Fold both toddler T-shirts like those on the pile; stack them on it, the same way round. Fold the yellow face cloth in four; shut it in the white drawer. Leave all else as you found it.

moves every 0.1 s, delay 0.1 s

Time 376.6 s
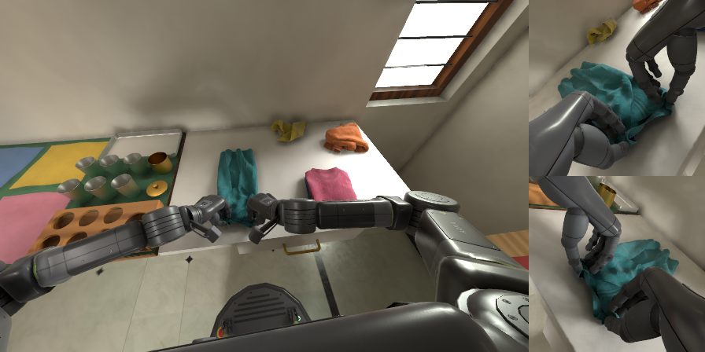C550 R491633316481598500442489581002t516536625i521553626m503553626r487558621l472556610e593594300 L467633317518598505467511406007t515465625i521442625m504443626r487446622l473445609e378591258 E492548

R500501500t499503499m500496499r500496500l500494499 Lt500494500i500505500m500506500r500506500l500505500
Rt501519493i499490496m500494497r500491500 Lt499493499i500505500m500506499l500504500
Rt503536484i498483493m501490495l500498500 Lt499492499i500506500m500504499
Rt506549472i497476487m502486492r500493500 Lt499491499i500507499m500501499
Rr500497500 Lt499492497m501503498
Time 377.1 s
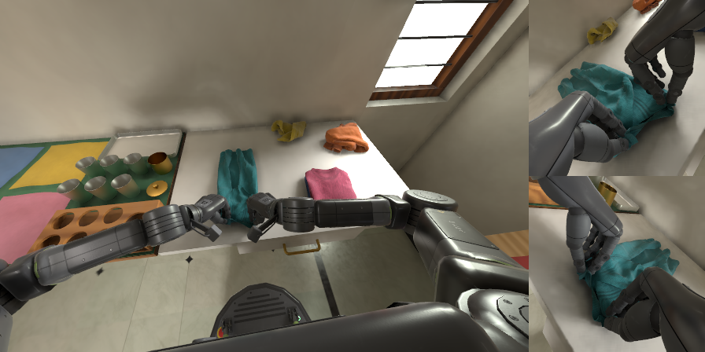C550 R490633316482598500442489581000t516536626i521549625m504551626r487549621l472549609e593594300 L467633317518598505467511406000t516462626i521446626m504447626r487452622l472451609e378591258 E492548

Lt501474489i499514494m501509496
Lt504457479i497524489m501515494
Rt507545473 Lt506449472i496528486m501517493
hold
Lm503515492
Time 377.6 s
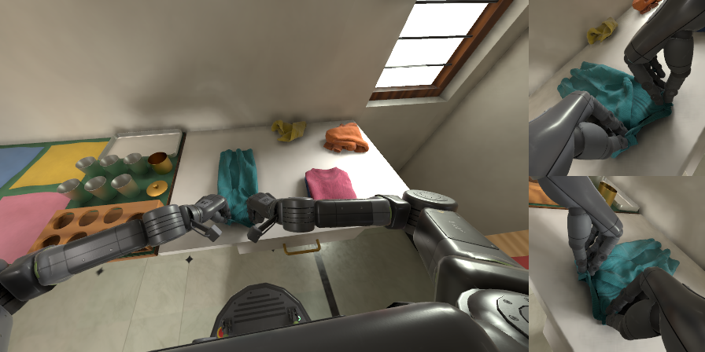C550 R490633316481598500442489581000t515539625i521550626m502550625r487547621l472549609e593594300 L467633317518598505467511406000t515459626i522447626m503449626r487453622l472451609e378591258 E492548

Lm502516491
hold
hold
R501497500 L500498501t506452471
R501491502 L500492502499500500500
R500483505500499500500e500488508 L500484504
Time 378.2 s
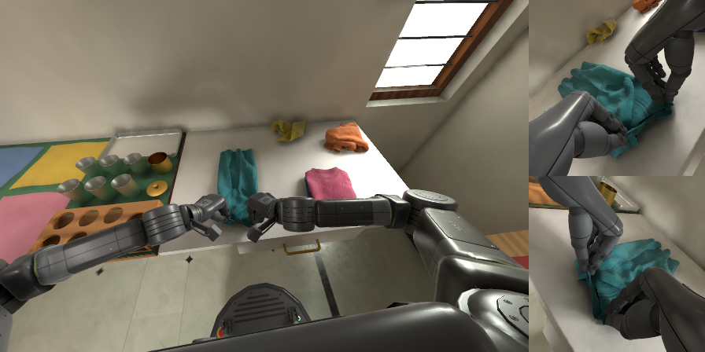C550 R491632316482598499442490581000t515539625i521550626m502550625r487547622l473549609e593593301 L467632317518598505467510406000t515458626i522447626m503449627r487453622l472451609e378590259 E492548

R499476508e499483511 L499476507500501500500
R499472510500499500500 L499473509500502500500t506452472
R498471511500499500500 L498472511
R498472514 L499473513
R498474516500499500500 L499475515500501501500
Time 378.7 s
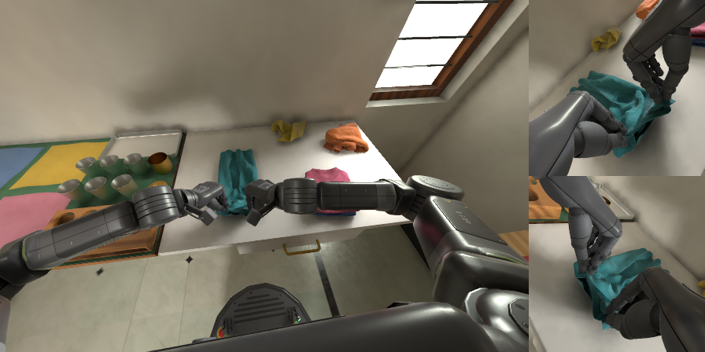C550 R490619321482598499441490580000t515540625i521551626m502549625r487547622l473549609e592585306 L466620322518598504466510407000t516458626i522447627m503449627r487453622l472451609e378584264 E492548

R498476519 L498477517
R497478520500499500500 L497479519500501500500
R497480521 L498481520
R497482522500499500500 L497482521
R497483525 L497483523
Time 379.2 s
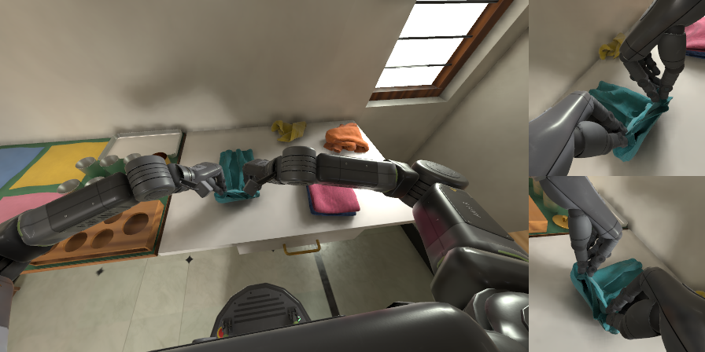C550 R488609332482598499440490579000t515540625i521551626m502549625r487547622l473549609e590578310 L465610331518598504464510407000t516458626i522446627m503449627r487453622l472451609e379579270 E492548

R497484526 L497485524500501501500
R497487527e494487508 L497487525
R497490528500499500500e494489507 L497490526e506491512
R497493528 L497494526
R497497528501499500500 L497497526501501500500
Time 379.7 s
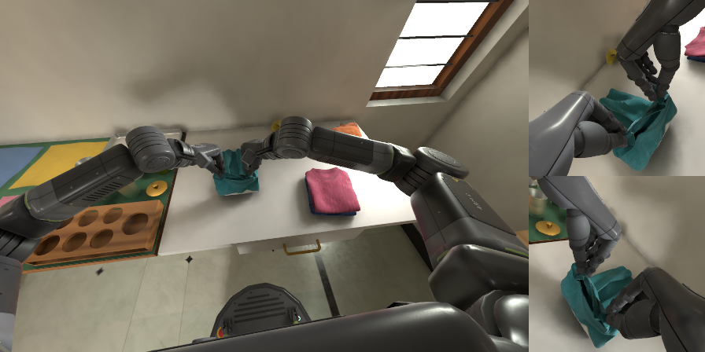C550 R486603346482598498438491578000t515540625i521551626m502549625r487547622l473549609e587573313 L463604344517599503463509407000t516457626i522446627m503449627r487453622l472451609e382575276 E492548

R498501528 L497501525
R498504528 L497503525
R497506529 L497505526
R497508528500499500500 L498507526500501500500
R497509527 L498509525
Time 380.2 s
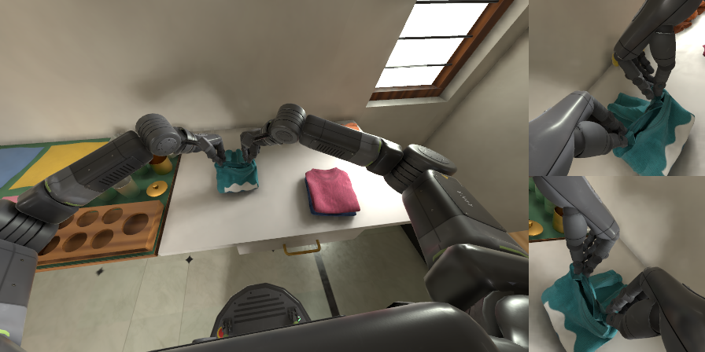C550 R485606360483598498438491578000t515540625i521551626m502549625r487547622l473549609e582574315 L462607357517598503462509408000t516457626i522446627m503449627r487453622l472451609e387576281 E492548

R497509526 L497509524
R498511524501499500500 L498511522
R498514522 L498514521501501501500
R498518521 L498518520
R498520521 L498520519500501500500
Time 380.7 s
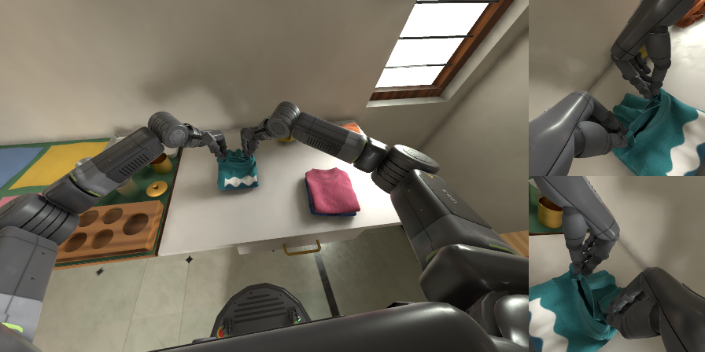C550 R483613373483598498436491577000t515540625i521551626m502549625r487547622l473549609e576576317 L461614369517599503460509409000t516457626i522446627m503449627r487453622l472451609e393578285 E492548

R498522519500499499500e486504503 L498521517500501500500
R498523516500498499500 L498522515
R499520513 L498519512500501501500
R499516509 L499515508
R500509504 L500508504501501500500
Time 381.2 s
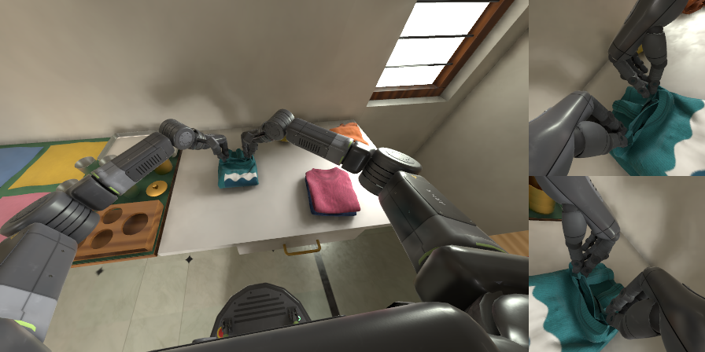C550 R482624380484599497435492575000t515540625i521551626m502549625r487547622l473549609e570578317 L460624376516599502459508409000t516457626i522446627m503449627r487453622l472451609e399581288 E492548

hold
hold
hold
R500499499500499500500 L500499499
hold
hold
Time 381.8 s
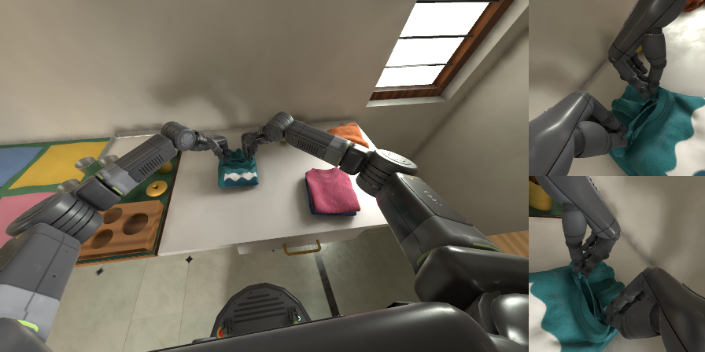C550 R482625381484599497434491575000t515540625i521551626m502549625r487547622l473549609e569579317 L460625377516599502458509410000t516457626i522446627m503449627r487453622l472451609e399582288 E492548

hold
hold
hold
R500498499
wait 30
R500499502 L500499502
R499500505 L499500506e504495505
R499500510 L499500510e508495508
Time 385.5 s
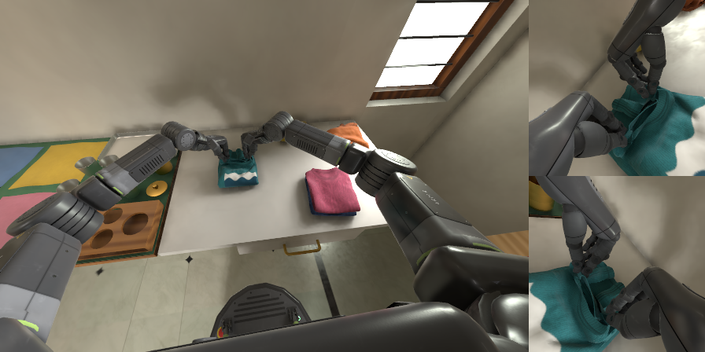C550 R482625382484599497434491575000t515540625i522551626m502549625r487547622l473549609e568579317 L459625378516599502458509410000t516457626i523446627m503449627r487453622l472451609e400582289 E492548

R498501513 L498500513
R498501514 L498501514
R498501514 L497501514
R499501511 L498500512
R499500508 L499499508i495530485
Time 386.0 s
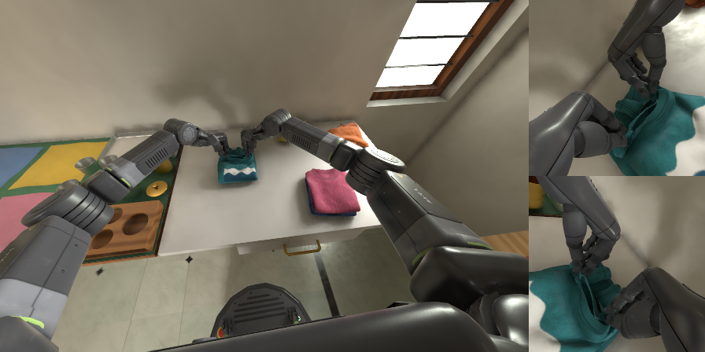C550 R481626389484599497434492575000t515540625i522551626m502549625r487547622l473549609e562578318 L458626385516599502458509410000t516457626i523446627m503449627r487453622l472451609e405581292 E492548

L500499504
R500499501
hold
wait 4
L500499498
hold
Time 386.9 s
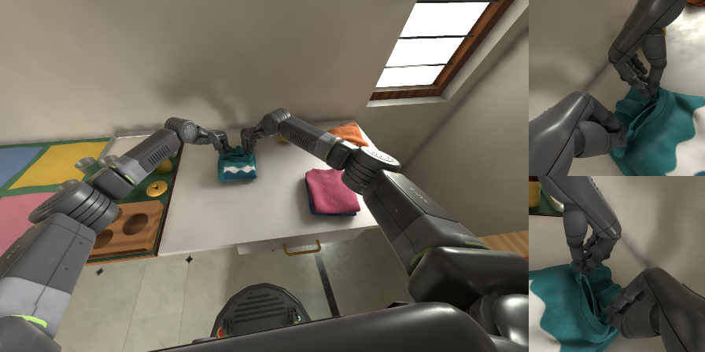C550 R481626390484599497434491575000t515540625i522551626m502549625r487547622l473549609e561578319 L458626386516599502458509410000t516457626i523446627m503449627r487453622l472451609e406580293 E492548

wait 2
L500499499
Rt506540477i497477488m503490494r500502500l499502501 Lt505458476i496526487m502514492r500498500l500498500
Rt503519490i499496497m502501498r500509501l500507501 Lt502480490i498510495m501501496r500492500l499491501
Rt501494499i500511500m501514500r499519501l499516501 Lt500508498i498492499m501487500r499482500l499481501
Rt500483500i499517500m502520502r499518500l500518500 Lt499519499i499486499m501484499r500480500l500481500
Rt500479501i499517499m502517500r501511499l500513500 Lt500522499i498484498m501484499l501489499
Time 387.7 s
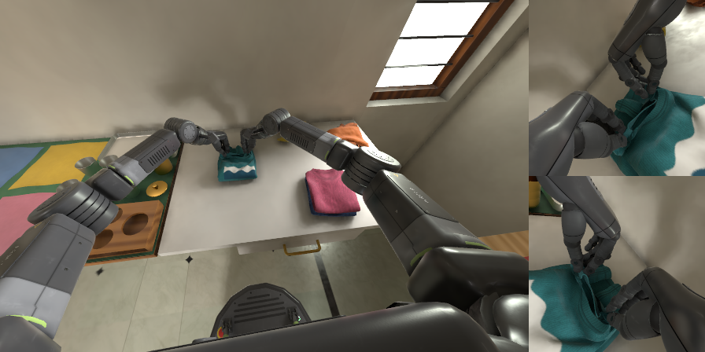C550 R481626390484599497434491575001t515541623i521557626m503557625r487559622l472559610e561578319 L458626386516599502458509410000t515458624i522443626m504442626r487441622l471438610e406580293 E492548

Rt499485501i499512499m502510500r501508499l501507499 Lt499517500i499488499l501493499
Rt500495500i500504499m501502499l501505499 Lt500506500i500496500m500497500
Lt500500501
Li500502501
Li500501500
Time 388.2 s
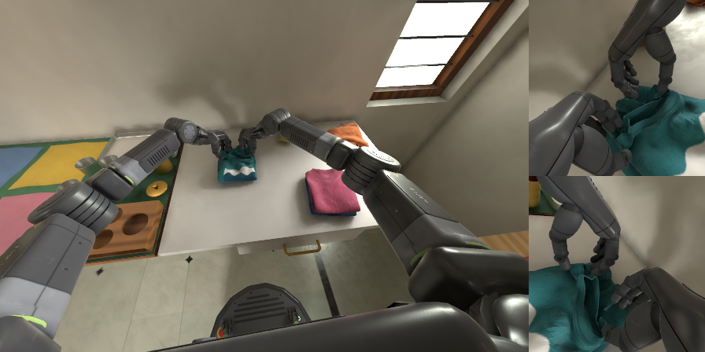C550 R481626390484599497434491575031t515524624i521570625m504570625r488570621l473572609e561578318 L458626386516599502458509410032t515477624i521430625m504430625r487431622l472428609e406580293 E492548

hold
hold
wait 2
R500499502502501500500i500499500 L500499502501500500500
R500499506503501500500 L499499506503499501500
R500500510505502500500 L498500512505498501500
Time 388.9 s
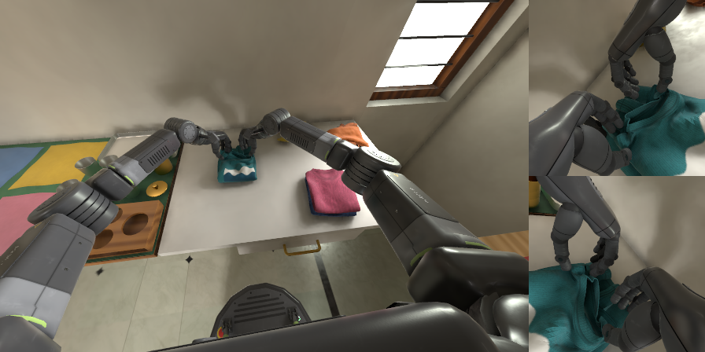C550 R481626391484599499435490575031t515524624i521570625m504569625r488570621l473572609e560578319 L458626387516599503458510410030t515476625i521431625m504430626r487431622l472428609e406581293 E492548

R500501514507502501500 L497501515506498502500
R499501517508502501500 L497501517507498502500
R499501519507502501500 L497500519508497502500
R498500521507503500500 L496500521508497501500
R499500521508503500500 L496501520507498501500
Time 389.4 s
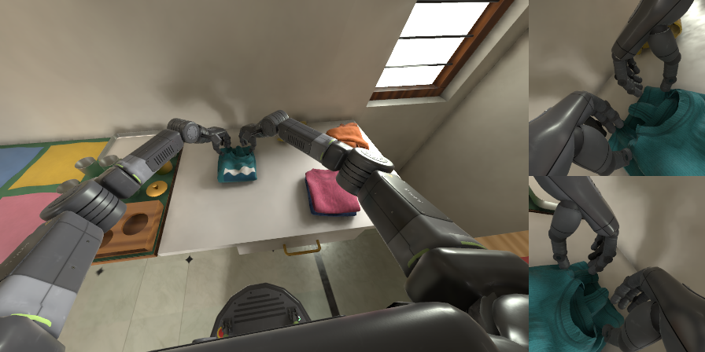C550 R480627400483598510437482576031t515524624i521569625m504569625r488570621l473572609e555579319 L456627396513598515462519410030t515476625i521431625m504430626r487431622l472428609e411581295 E492548

R499500518508502500500 L496500517507498502500
R500499514507502501500 L497499514507498502500
R501496508505502501500 L498495509505498501500
R502492503 L498492504503499501500
R503485500 L497484500
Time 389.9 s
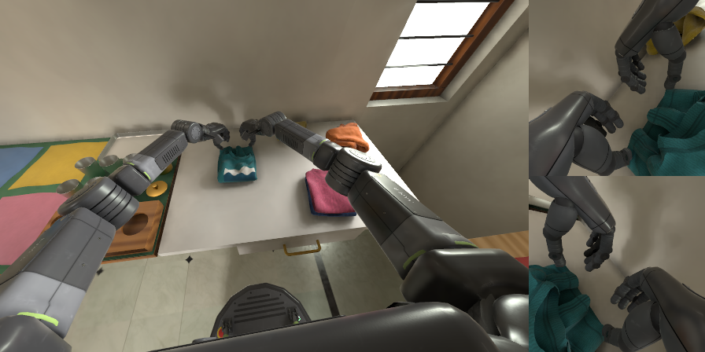C550 R480627408483596521440473576031t515524624i521569625m504569625r488570621l473572609e551578318 L454627404511596525464527411030t515476625i521431625m504430626r487431622l472428609e415581297 E492548

R503479499501500500500 L497479499
R503479499e507489504 L497478499
R503482499 L499483499
L499490499
R501495498
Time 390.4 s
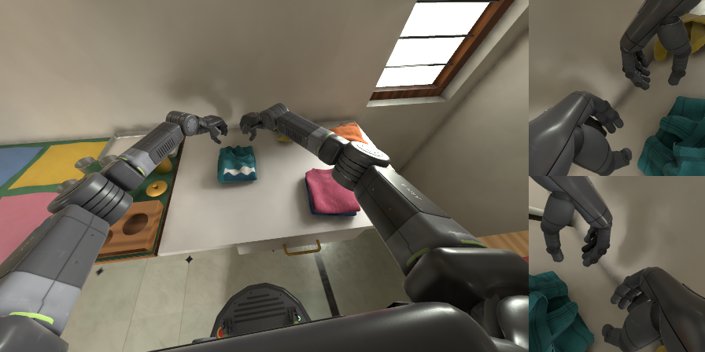C550 R481619409483596522441472575031t515524624i521569625m504569625r488570621l473572609e554574320 L453619404510596526464527411030t515476625i521431625m504430626r487431622l472428609e413578297 E492548

R500498498
L500499498
hold
hold
R502498491498502500500t500496500i500504500m500504500r500504500l500504500 L502498491498498499500t500504500i500496500m500496500r500496500l501496500e494498498
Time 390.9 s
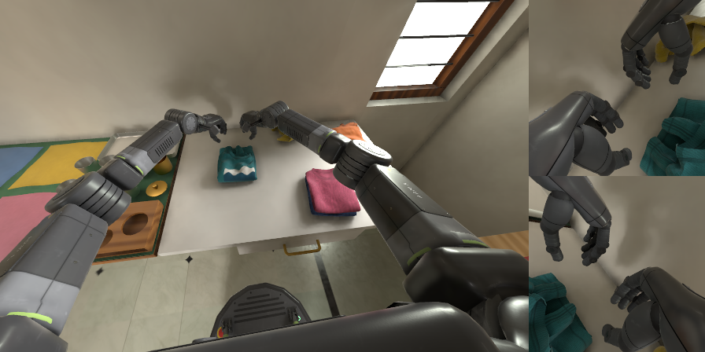C550 R481618408483596522441472575031t515524624i521569625m504569625r488570621l473572609e555574320 L452618404510596526464527411030t515476625i521431625m504430626r487431622l472428609e412578297 E492548

R503497482495503501500 L502497482496496498500e486498494
R505496470492505501500 L503495472493495496500
R506494462489507501500 L504495464490494495500l500499500
R506495458488508502500 L504495460489493495500
R506495459488507502500 L504494461489492495500
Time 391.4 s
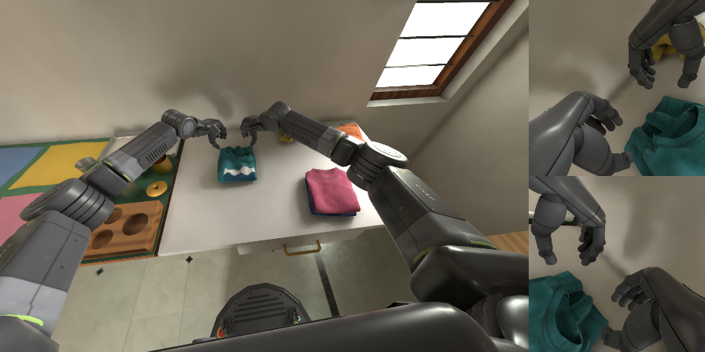C550 R483617394482598510449482584038t515520624i521573625m504573625r488574621l473576609e566575319 L454617390514598515474518405038t515480625i521427625m504426626r487427622l473424609e402578292 E492548

R506496466490506501500 L504496468491494496500
R504496475492504501500 L503497476493496497500
R502498486 L501498487
L501498495498499499500
hold
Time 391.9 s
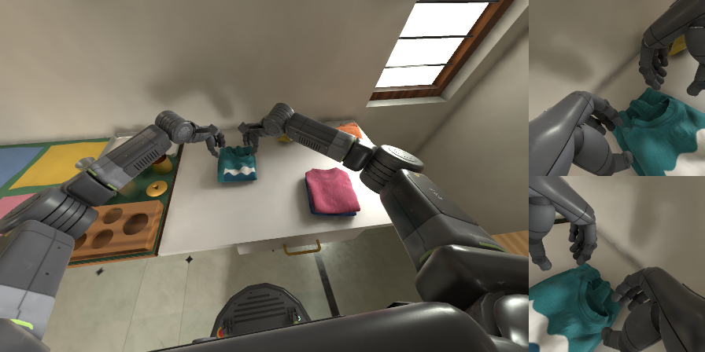C550 R485616383481598501454491588038t515520624i521573625m504573625r488574621l473576609e571576318 L455616380518598506481509402038t515480625i521427625m504426626r487427622l473424609e398579288 E492548

hold
R500498499500500500500
B504499500
B514498500
B526497500
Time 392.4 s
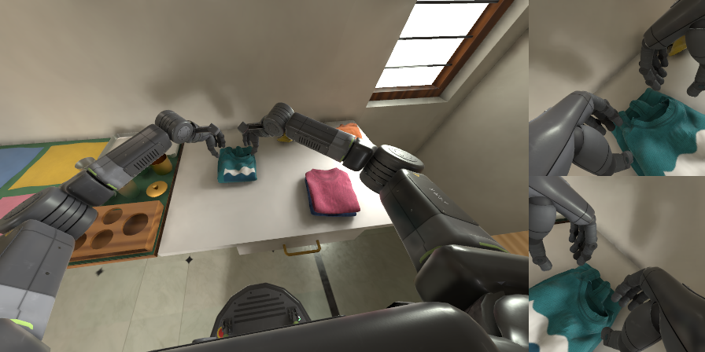C550 R484615384481598501454490588038t515520624i521573625m504573625r488574621l473576609e571576319 L455615381518598506481510402038t515480625i521427625m504426626r487427622l473424609e398579290 E492548

B532496501
B529496501
B518497500
hold
hold
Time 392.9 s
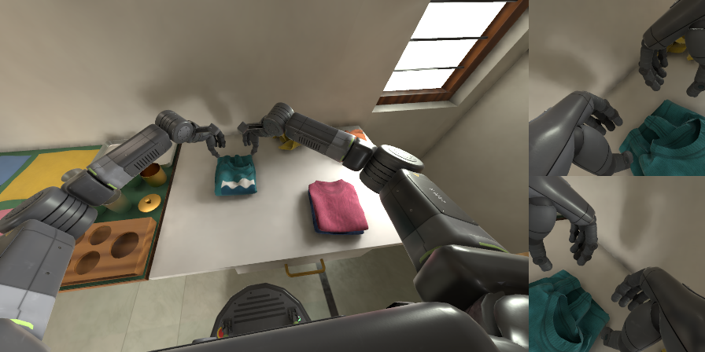C551 R485617382481598500454492588038t515520624i521573625m504573625r488574621l473576609e572576315 L455617379518598505481508402038t515480625i521427625m504426626r487427622l473424609e397578285 E492548

hold
hold
hold
hold
hold
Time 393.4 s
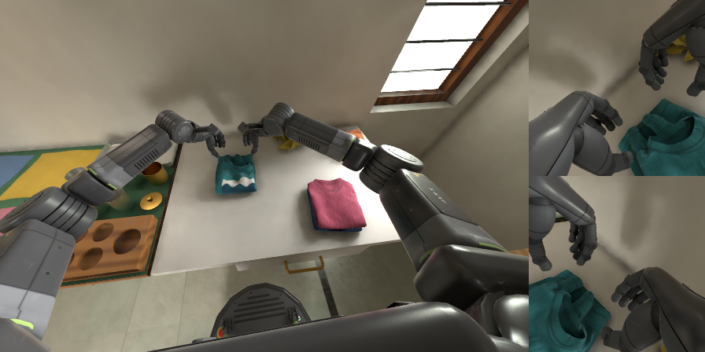C550 R484616383481598500454491588038t515520624i521573625m504573625r488574621l473576609e571576317 L455616380518598505481509402038t515480625i521427625m504426626r487427622l473424609e398579288 E492548

hold
hold
hold
R500500499
R499502496499501500500 L502501496499499499500
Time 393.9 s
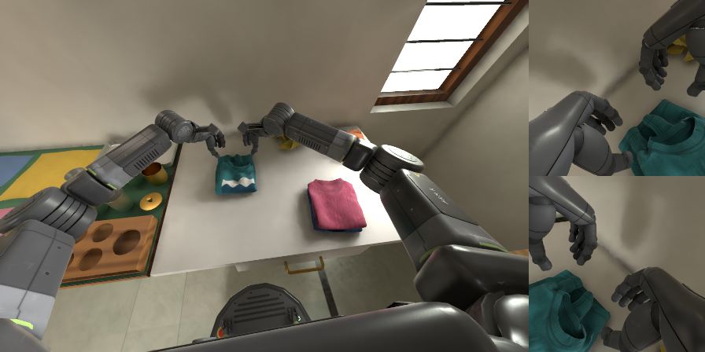C550 R484616383481598500454491588038t515520624i521573625m504573625r488574621l473576609e571576318 L455616380518598506481509402038t515480625i521427625m504426626r487427622l473424609e398579289 E492548

R499505491497502500500 L504504492498498499500
R499509486495503501500 L505508489496497499500
R498513485494504501500 L506511488494497498500
R498516488494504501500 L505514490494497497500
R498516492495503501500 L504516494495497498500
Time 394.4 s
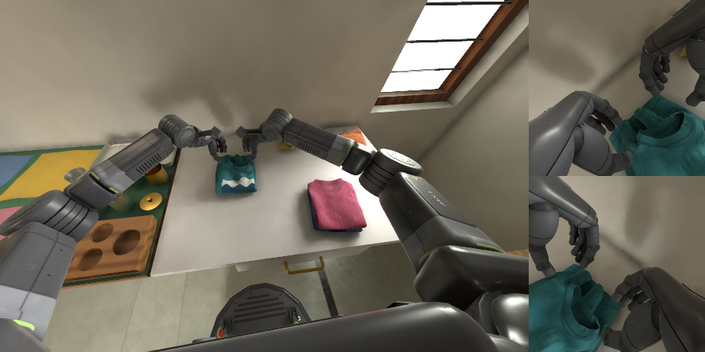C550 R483621378480598494459498591038t515520624i521573625m504573625r488574621l473576609e571579317 L457621376521598499486503401038t515480625i521427625m504426626r487427622l473424609e398581288 E492548

R499518496497502501500 L503518497
R499519498 L503519499499499500500
R499517499 L502516499
R500512499 L501512499
R500506499 L500507499
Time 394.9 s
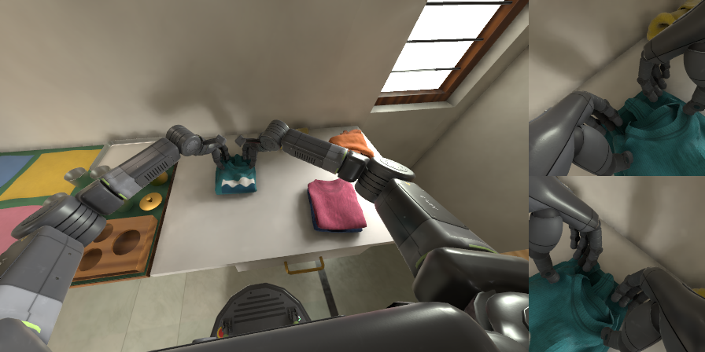C550 R483630377479597491461500592038t515520624i521573625m504573625r488574621l473576609e570583315 L458629375522598497488500401038t515480625i521427625m504426626r487427622l473424609e400585287 E492548

hold
Rt500501500i500501500r500498500l500498500
Rt500506499i500498500m500499500r500495500l500495500
Rt501511499i500495500m500497500
Rt501513497i500494499m500497499
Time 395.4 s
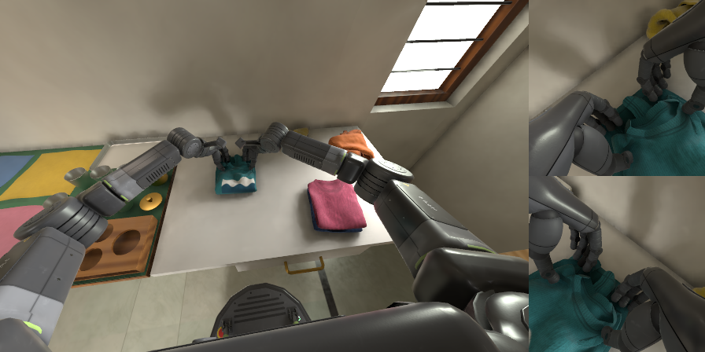C550 R483631377479597491461500592033t515525623i521572625m504572625r488570621l473572609e570584315 L458630375522598497488500401038t515480625i521427625m504426626r487427622l473424609e400585287 E492548

Rt501509499m500497500r500497500l500498500
Rt500503500i500498500m500497500r500496500l500497500
Rt499498501m500498500l500497500
Rm500498500r500497500l500497500 Lt500497500i500501500m500502500r500502500l500501500
R501498498t500511497i500493499m500495499r500498500l500497500 L500498498t500493500i500505500m500505500r500506500l500505500
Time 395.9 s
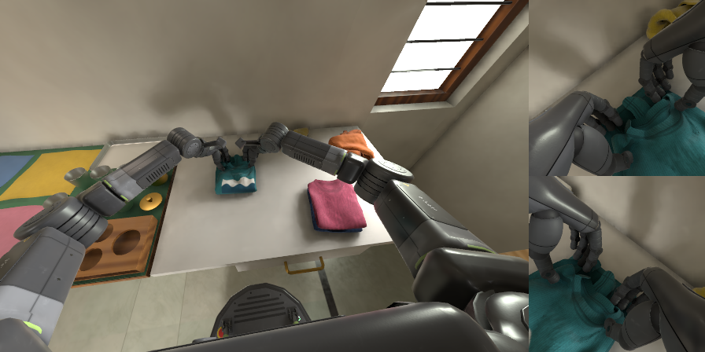C550 R483631377479597491461500592022t516531623i521567625m504568625r488566621l472568609e569584315 L458630375522598497488500401038t515479625i521427625m504427626r487427622l473424609e400585287 E492548

R502498496t503526490i500485496m500491498 L500498496m500505500
R502498496t505535482i499479493m500489496r500498500l500498500 L500499496t500494500i500505500m500506500r500506500l500505500
R502499496t504528485i499483493m500490496r500497500l500497500 L500499496t500494500i500505500m500506500r500506500l500505500
R501499497t504522488i499483493m500491497r500496500l500496500 L500499497t500495500i500505500m500506500r500506500l500505500
R501499497i500481493l500496500 L500499497t500495500i500505500m500506500r500506500l500505500
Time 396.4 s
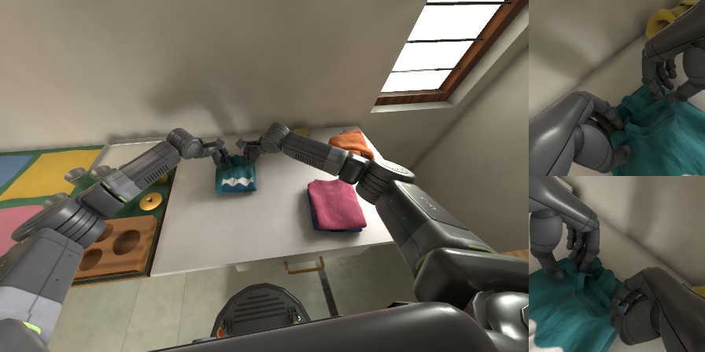C550 R483631375479597491461500592000t516548618i520562624m504561623r488562621l472564609e571584315 L458630374522598497488500401020t515470625i521434625m504436626r487436622l472432609e399585286 E492548

R501499497t504521488i500480492m500491497r500497500l500497500 L500499497t500494500i500505500m500506500r500506500l500505500
R502499497t504522487i499478491m500490497r500497500l500497500 L500498497t500494500i500505500m500506500r500506500l500505500
R501499497r500497500l500497500 L500498497t500494500i500505500m500506500r500506499l500505500
R501498497t504523487i499477491m501490497r500497500 L501499497t500493499i500506500m500506499r500506499l500505500
R501498497t504523486i501476491m501490496l500498500 L500499497t500493499i500506500m500507499r500506500l500505500
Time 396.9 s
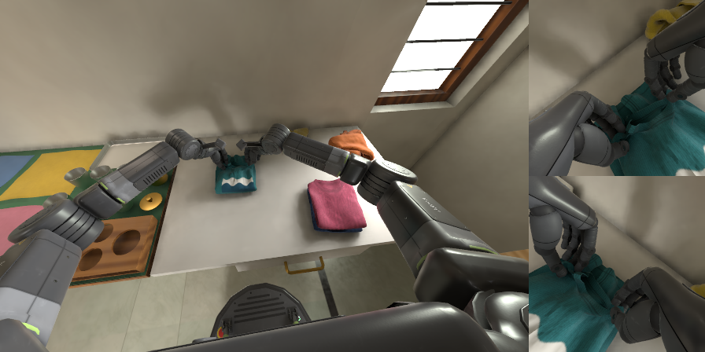C550 R484631374479597491461500592000t516549618i519563625m504558624r488557621l472559609e572584314 L458630373522598497488500401006t516464625i521441626m504443626r487445621l472440609e398586286 E492548

R501499497r500498500l500498500 L500499497t499493499i500506499m500507499r500505500l500505500
R501499497t504524485i499475489m501489495r500498500l500498500 L500499497t499493499i500507499r500505500l500505500
Ri499475489r500498500 Lt499495499i500507499m500507499r500504500l500505500
Ri497477490r500498500l500498500 Lt499497499m500507499l500505500
Rt504524485i494483492m500489495r500498500 Li500507498l501505500
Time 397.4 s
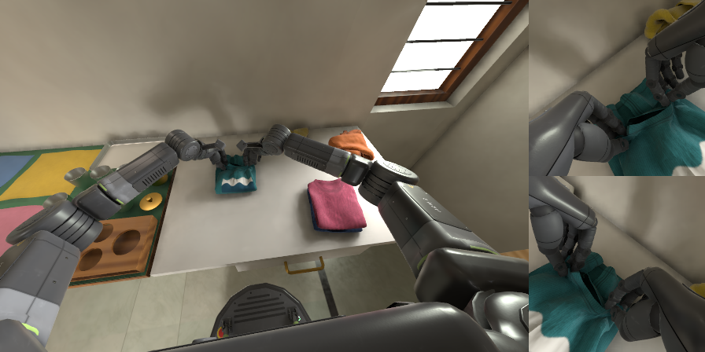C550 R484630374479597491461500592000t515551618i522555624m505558624r488554621l472557609e572584314 L458630372522598497488500401001t516463626i521447626m504448627r487452622l472448609e398586285 E492548

Ri497481492 Lt501483494i499508497m500506496
Rt506524485i499481491m500488495 Lt503466485i498516493m501510494
Ri499480491m501487495r500499500l501499500 Lt506453473i497523488m502514491l500501500
Rt505524485r500499500l501498500 Lt506453472i497525487
hold
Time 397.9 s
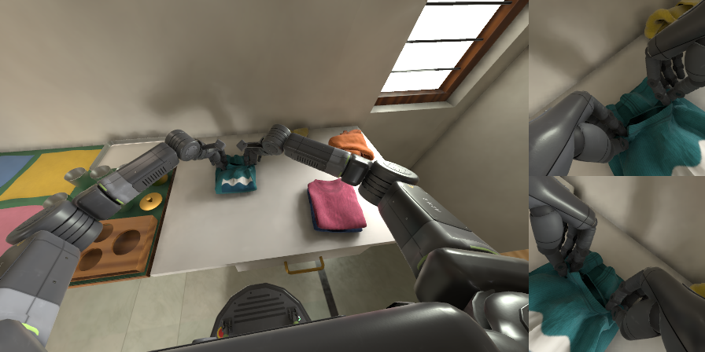C550 R484630374479597491461500592000t515552618i522554624m503557625r488553621l473555609e572584314 L458630372522598497488500401000t516461625i521447626m502450626r487453622l472451609e398586285 E492548

Rt506524484i497480490m501487494r500499500 Lt506454472
R500498499t506524484r500499500l500499500 L500498499t506454472
R500494498 L500494498t506453472i497527486
R501489497m502486494r500499500 L501489496
R501484495 L501484494
R502481493t506525484e505490503 L501481492m504513493
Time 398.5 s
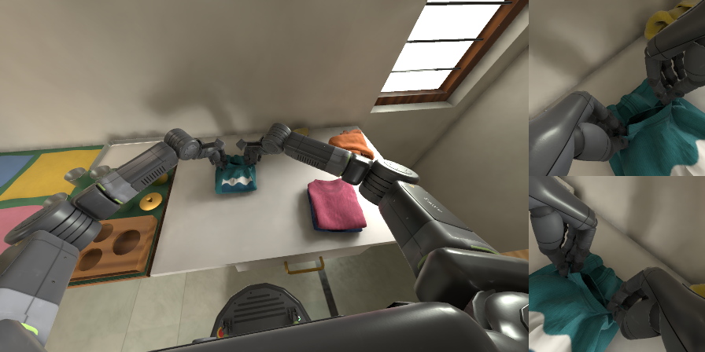C550 R484628373479597491461500592000t514552618i522555624m503557625r488551621l473553609e573583314 L458628371522598497488500401000t516459625i522446626m502451626r487453622l472451609e397585285 E492548

R501479492 L502479491
R501479491i497479490 L502480490
R501480490m502486493r500499500l500499500 L502481489e493490499
R502481490 L501482489
R502484492m502485493 L502485490
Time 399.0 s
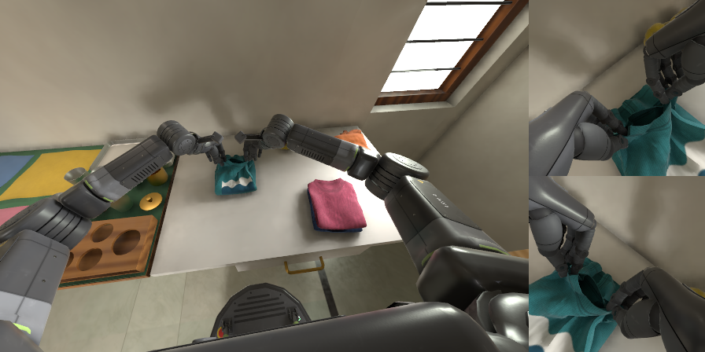C550 R485618369479597491461500592000t515553618i523554625m503557626r488550621l473552609e576579315 L459618367522598498488500401000t516459625i522446627m502451626r487453622l472451609e393581284 E492548

R501490494 L501490493
R500494496 L501494496
hold
hold
hold
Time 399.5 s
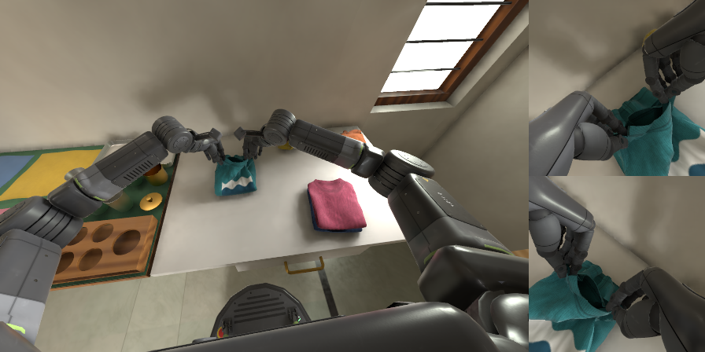C550 R485615367479597491461500592000t515553618i523554625m505558626r488550621l473552609e577578316 L459615365522598497488500401000t516459625i522446626m502451626r487453622l472451609e392580284 E492548

R501499499
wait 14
L500498498
R500495496 L500495496
R500491492 L500490492
R500486488499499499500 L501484488499501500500
R500482486 L501480485
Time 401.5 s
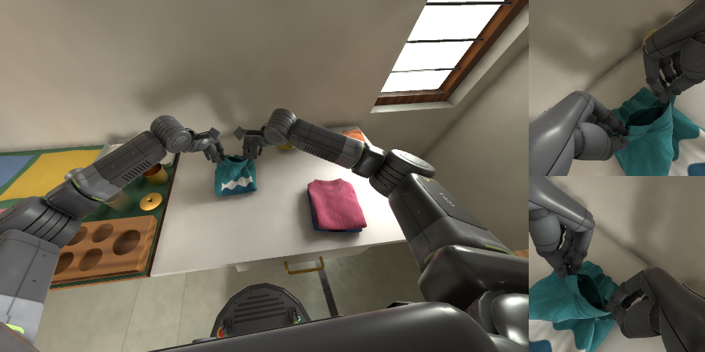C550 R485613365479597491460500592000t515553618i523554625m505558626r488550621l473552609e577577316 L459613363522598497488500401000t516459625i522446627m502451626r487453622l472451609e391579283 E492548

R501479485499499499500 L501478484499501501500
R502478485 L502477484499501501500
R502475484499499499500 L503474485499502501500
R502474485499498499500 L502473486498502501500
R501480491499498499500 L501480492
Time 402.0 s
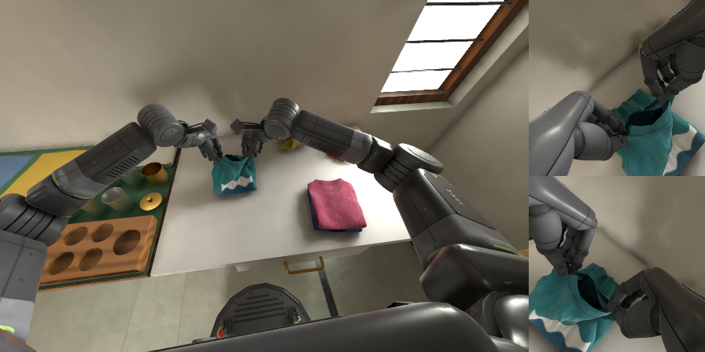C550 R485603358481598489459502591000t515553618i523554625m505558626r488550621l473552609e579572317 L460602356521598495486498401000t516459625i522446626m502451626r487453622l472451609e389574283 E492548

R500490499499498499500 L500489500498501501500
R498497512499499499500e493493504 L499498513
R497502523499499499500 L498502523499502500500
R496505528499499499500 L497505528499502500500
R496507527499499499500 L496506528499501501500
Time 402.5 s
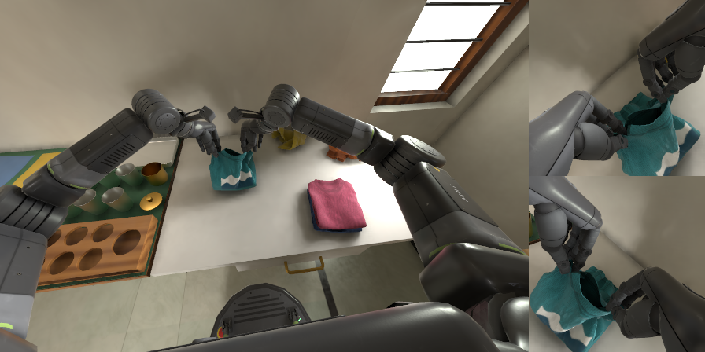C550 R485600363483598487457504590000t515553618i523554625m505558626r488550621l473552609e575570319 L459599361520598492483495402000t516459625i522446627m502451626r487453622l472451609e392572287 E492548

R497509523 L497509524
R498512520500499499500 L498513520500501501500
R498517518 L498517518
R497520517 L498519517
R498522515500499500500 L497521516500500500500
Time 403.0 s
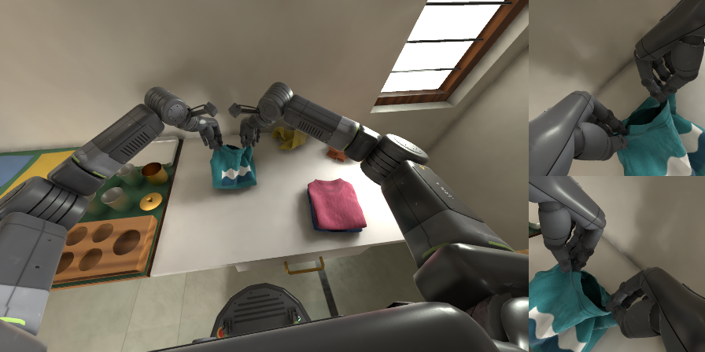C550 R483607374485598485455507589000t515553618i523554625m505558626r488550621l473552609e568572319 L457606372519598490482494402000t516459625i522446627m502451626r487453622l472451609e399574291 E492548

R499521513 L498522514499501501500e511504506
R499521511500499499500 L499522512e510504505
R499521510 L500521510e510505505
R499521508500499499500 L499522508500501500500
R499521507 L499523507
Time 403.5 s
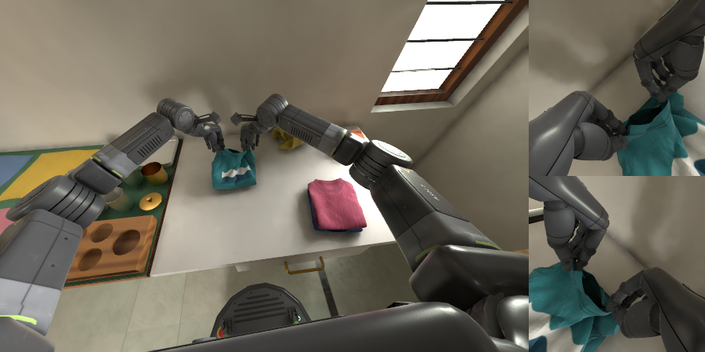C550 R482618381486598485454508588000t515553618i523554625m505558626r488550621l473552609e563575319 L457617379518598489481492402000t516459625i522446627m502451626r487453622l472451609e403576293 E492548

R499518504499499500500 L499520505499501501500
R500513503 L500515503
R501506501500500500500 L501507501
hold
R500499498
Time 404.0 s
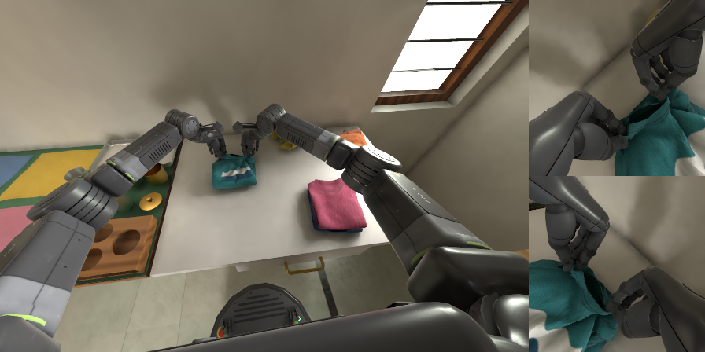C550 R482625383487598483453509588000t515553618i523554625m505558626r488550621l473552609e561578318 L456625381517598487479491403000t516459625i522446627m502451626r487453622l472451609e406579294 E492548

hold
hold
hold
R501500501 L500500500
R501501502 L500501502
R500502504 L500502503
